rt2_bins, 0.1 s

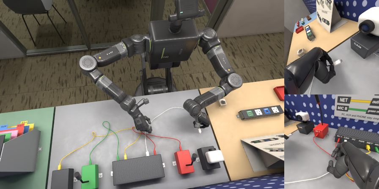R 501 -203 894, 0 55 -83, 100 2 1, 4, tips 17 33 106, 18 61 108, 6 43 74, -10 40 66, -21 39 60. L 550 105 871, 25 -7 -97, -17 -99 3, 0, tips 17 -36 106, 19 -52 108, 6 -45 63, -10 -42 56, -22 -42 51. Base. Camera 747 -310 1851, -44 8 -90, 14 99 2

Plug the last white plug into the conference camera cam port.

0 128 128 128 128 128 128 244 128 128 128 128 128 128 128 128 128 128 128 128 128 128 128 135 129 124 128 128 136 255 128 128 128 128 128 128 128 128 128 128 128 128 128 128 128 128 128 128
